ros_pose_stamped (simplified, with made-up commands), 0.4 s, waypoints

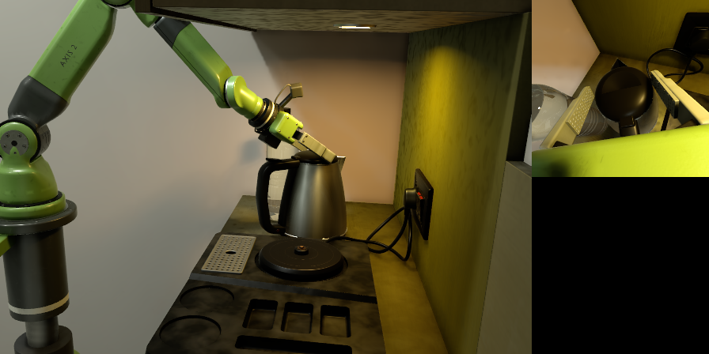R 567 107 191, 77 32 -55, 39 -92 -1, 95. Camera 401 -932 411, 6 96 -26, 100 -5 2
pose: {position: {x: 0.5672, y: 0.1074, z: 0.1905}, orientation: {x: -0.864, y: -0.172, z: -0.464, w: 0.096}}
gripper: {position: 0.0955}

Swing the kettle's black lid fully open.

pose: {position: {x: 0.5658, y: 0.1067, z: 0.1939}, orientation: {x: -0.842, y: -0.169, z: -0.502, w: 0.101}}
gripper: {position: 0.0905}
